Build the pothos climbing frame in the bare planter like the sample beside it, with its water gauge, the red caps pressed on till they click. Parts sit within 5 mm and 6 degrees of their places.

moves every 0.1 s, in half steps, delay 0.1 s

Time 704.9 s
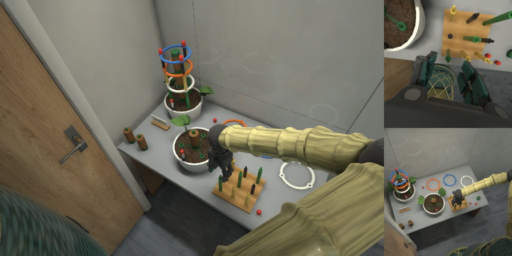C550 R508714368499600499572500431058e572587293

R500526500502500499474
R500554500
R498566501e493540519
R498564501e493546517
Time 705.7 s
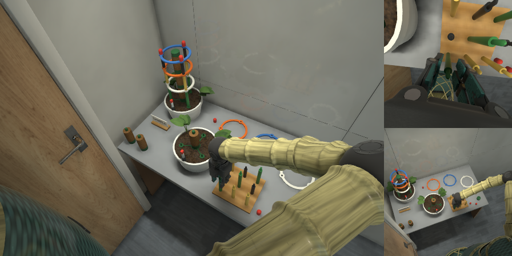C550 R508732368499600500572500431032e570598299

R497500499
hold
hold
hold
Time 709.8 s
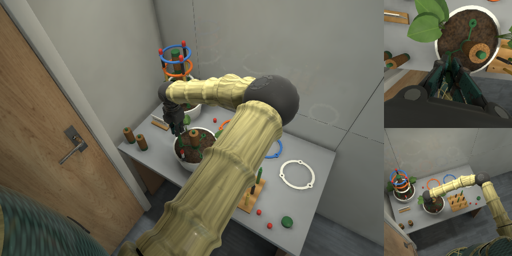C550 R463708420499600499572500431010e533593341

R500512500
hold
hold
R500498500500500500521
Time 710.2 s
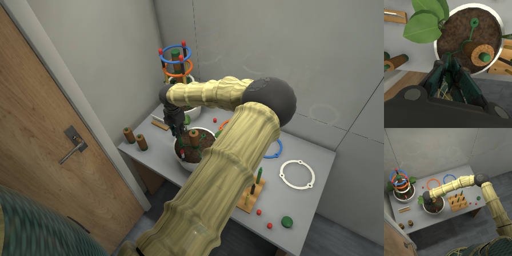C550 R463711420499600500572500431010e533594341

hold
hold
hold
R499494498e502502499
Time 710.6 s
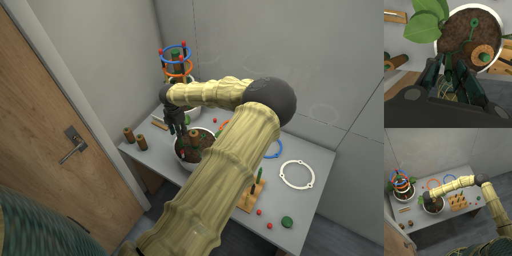C550 R463710420499600500572500431031e533593341

R500468500e506486495
R500436500e509466491
R500408500e511444486
R502400495e512440483
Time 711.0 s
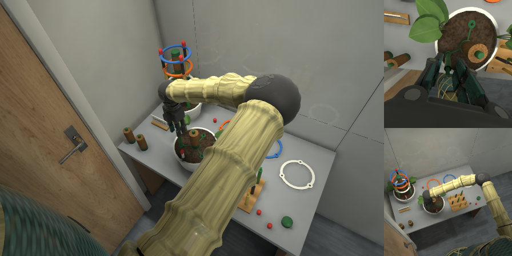C550 R463701420499600500572501431032e535586339

R519416484e525450473
R542440471e542460458
R566476453e555478447
R583506441e564494439
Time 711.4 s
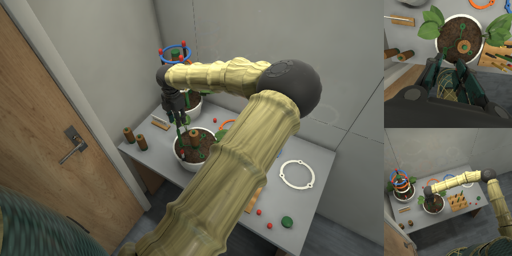C550 R469684415499600500572501431032e543577330

R585522437e566500433
R584526438e559504437
R584530438e559510432
R584530438e556514431
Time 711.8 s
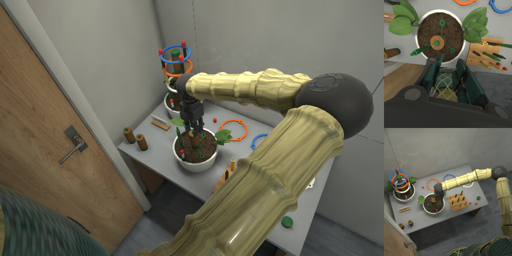C550 R488689401499600500572501431032e558578315

R585530437e552512431
R584530438e548506429
R584530438e545510428
R584528438e543514427
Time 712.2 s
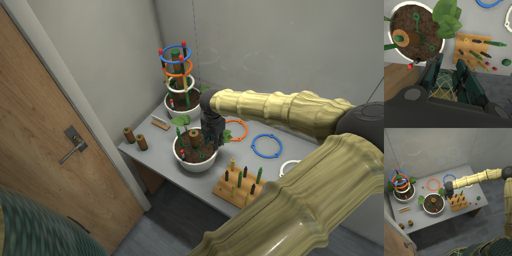C550 R507696387499600500572501431032e569580298

R584530438e541514423
R579534443e534514431
R563542455e523520451
R541548470e515524471
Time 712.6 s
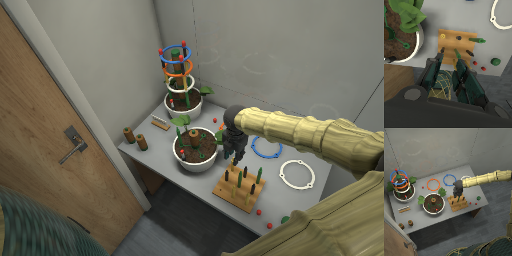C550 R526704374499600500572501431032e576584283

R520550486e505526496
R505542497e497522512
R498524501e499512507
R497508499
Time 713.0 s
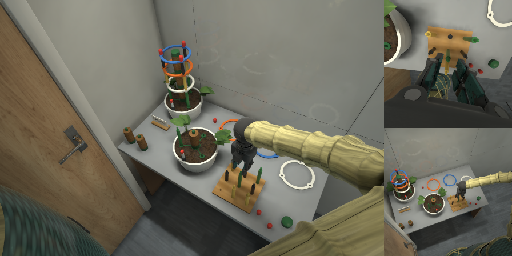C550 R530714372499600500572500431032e577589283

hold
hold
R499526503
R499552503
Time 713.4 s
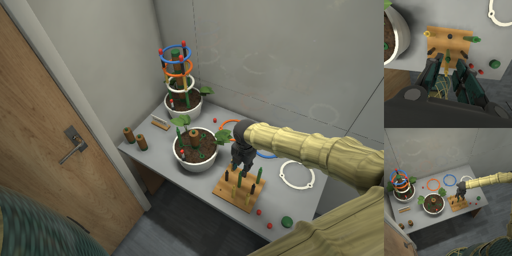C550 R530715371499600500572501431032e577590284

R500566500e492536521
R499564498e493540519
R499552498e495536513
R498534501
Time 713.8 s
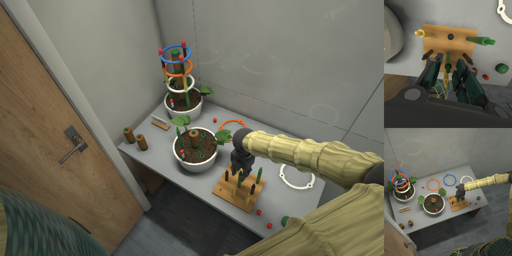C550 R530729371499600499572500430032e575598288

R497520499
hold
R500500500
hold
hold
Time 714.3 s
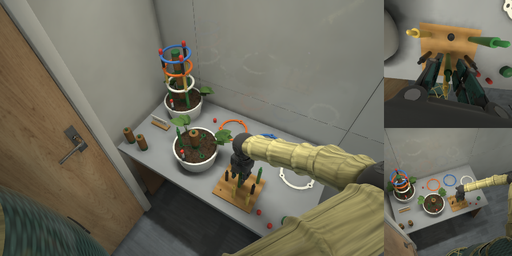C550 R530733371499600500572501431032e575599289

hold
R498498501500500500468
hold
hold
hold
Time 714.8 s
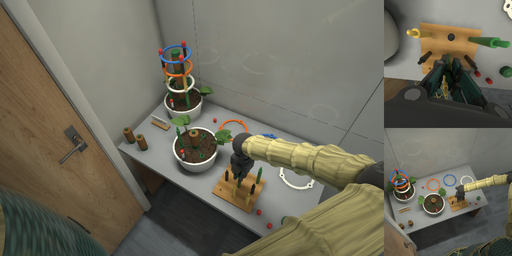C550 R529732372499600500572501430011e575599289

hold
hold
R500482500
R500452500
R499422498e508458479
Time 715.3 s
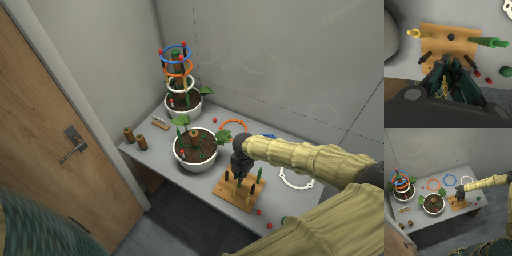C550 R530730372499600500572501430010e575596288

R497402499e509450472
R498396501e508446470
R496396506e504448476
R491400518e498450490
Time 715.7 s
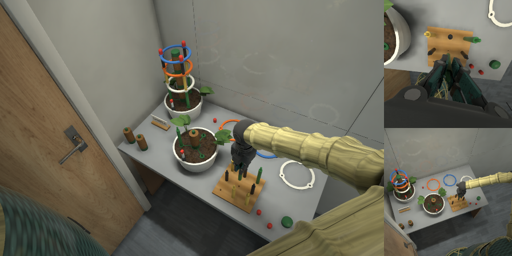C550 R529708372499600500572501431010e577584281

R480408532e489454510
R466420549e481464531
R458434566e472470553
R450450577e465480570
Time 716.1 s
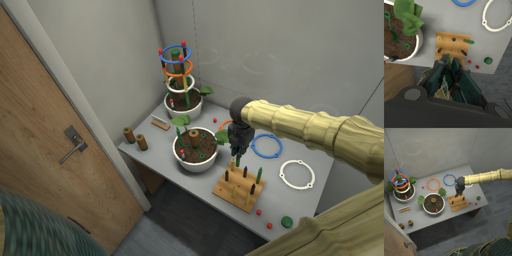C550 R524689380499600500572501431010e573576287

R445462586e461490576
R445476588e454496584
R445482588e451500583
R443488589e449504579
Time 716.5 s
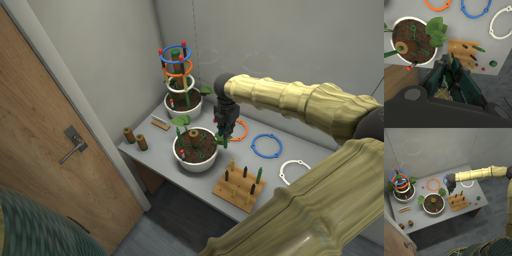C550 R512681399499600499572500431010e564574305

R442490592e445508579
R443498589e442516578
R445510586e440520575
R451530579e441534572
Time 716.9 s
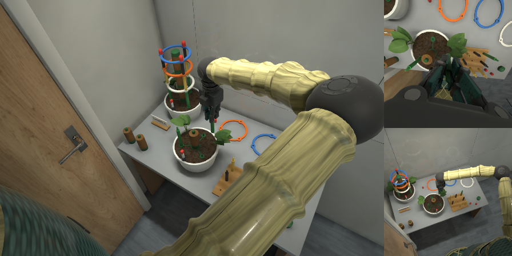C550 R500680419499600499572500431010e550577323

R458552566e448546562
R470570548e457548549
R482580528e472554533
R494574510e486548518
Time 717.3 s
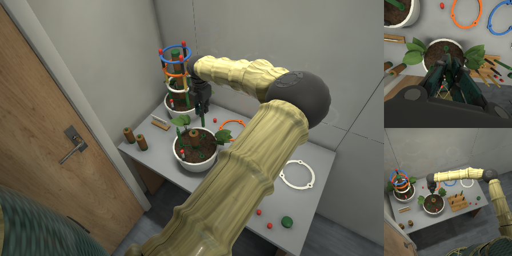C550 R491693432499600499572500431010e540588334

R500558500e494536510
R502536499
R501518497
hold
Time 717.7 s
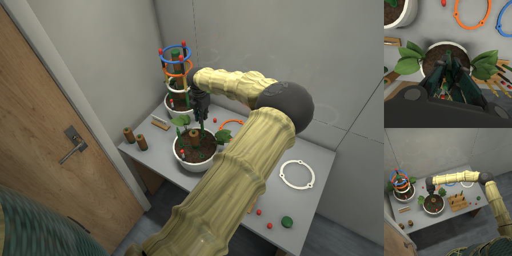C550 R491704433499600499572501431010e539593336

hold
hold
hold
R501502502
R503504501
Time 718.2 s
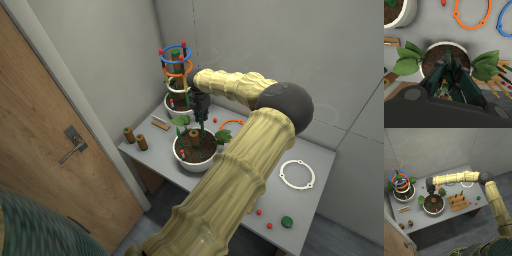C550 R491704433499600500572501431010e539594336

R502508499
R500510500
R498516501
R500520500
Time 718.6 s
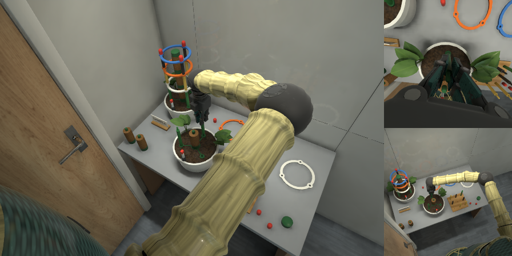C550 R491706433499600500572501431010e539595336

R499522498
R499520498
R500512500
hold
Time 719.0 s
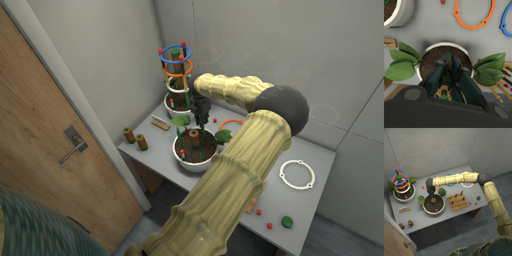C550 R491711433499600500572501431010e538597337

hold
hold
hold
hold
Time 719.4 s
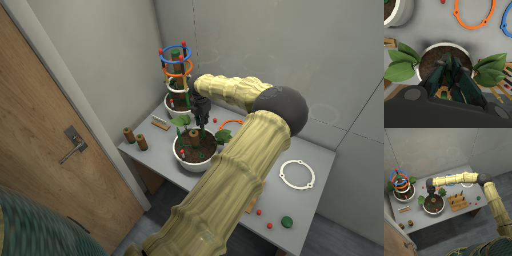C550 R491711433499600499572501431010e538597337

R500502500
hold
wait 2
R500502500500500500521
hold
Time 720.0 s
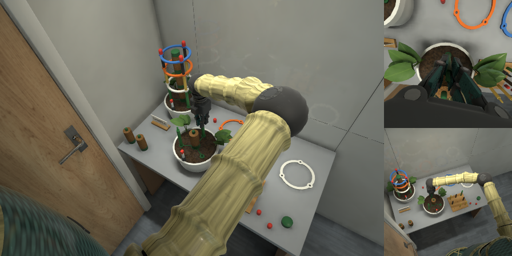C550 R491711433499600500572501431014e538597337

hold
hold
R500482500e505492496
R500456500e509476491
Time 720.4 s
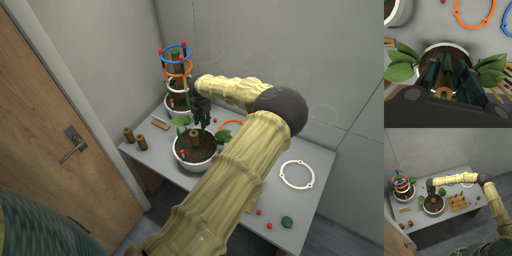C550 R491710433499600500572501431031e538596337

R500428500e512460488
R499410498e513450485
R504408494e514446482
R516420483e521448474
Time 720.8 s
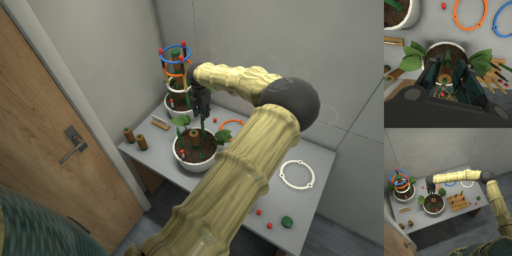C550 R492692432499600500572501431031e541586333

R535448466e537464460
R555480447e550480447
R567506435e556492440
R570520433e555498438
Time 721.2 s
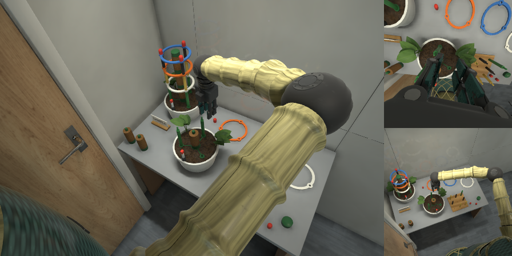C550 R503685422499600500572501431031e552580322

R570526433e554506437
R569526432e551506436
R569528432499500498500e547504436
R568528434e544506435
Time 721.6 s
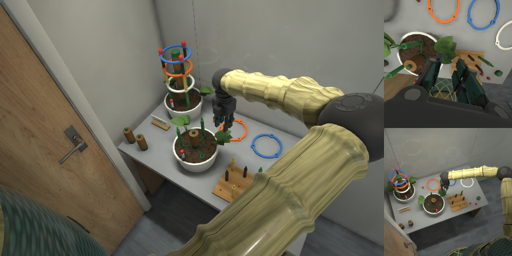C550 R518691407499600500572501431031e563581308

R570528433e544508430
R568526432e539506433
R569526432e538510431
R568526432e535512430
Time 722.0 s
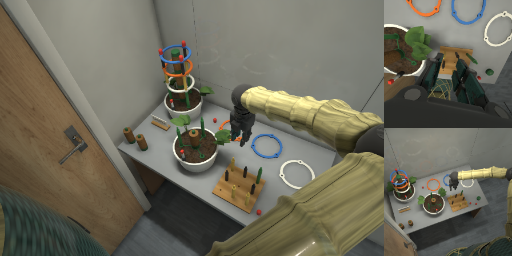C550 R534698392499600500572500431031e572583292

R570528433e532510432
R568530434e528512433
R557536447e522516448
R537546462e512520470
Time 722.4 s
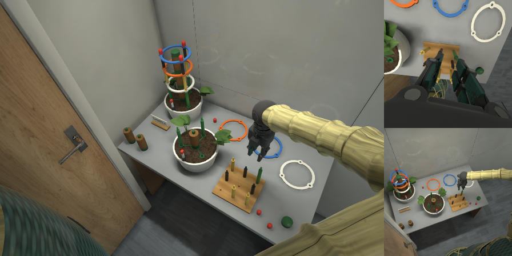C550 R549705378499600500572501431031e579586278

R519548480e505520491
R506544493e502526504
R501528502e498514510
R498514501
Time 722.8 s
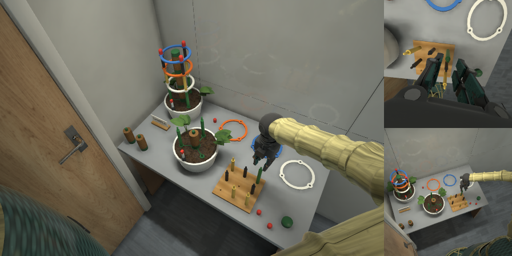C550 R552714375499600500572500431031e579591278

hold
hold
hold
hold
R498526501
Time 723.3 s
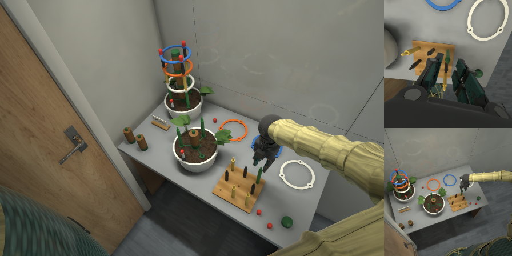C550 R552714375500600500572500431031e579591278

R497554499
R500566500e496540515
R500564500
R499552498
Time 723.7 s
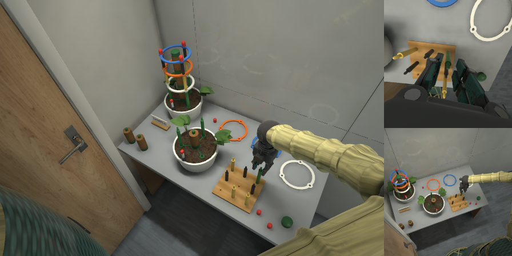C550 R552726375499600500572500431031e578598282

R500536500
R498518501
hold
hold
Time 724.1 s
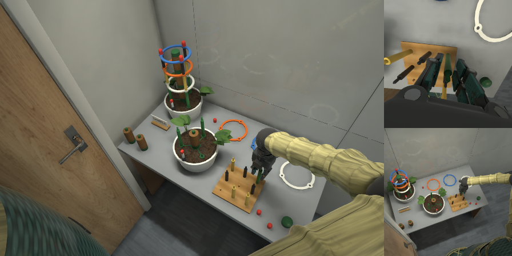C550 R551733375499600500572500431031e577600284

hold
hold
hold
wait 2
R497498499500500500468
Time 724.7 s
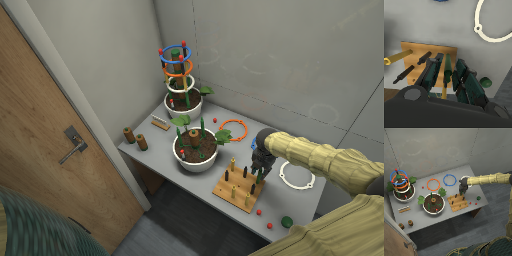C550 R551733375500600500572500431031e577600284

hold
hold
R500500500
R500484500
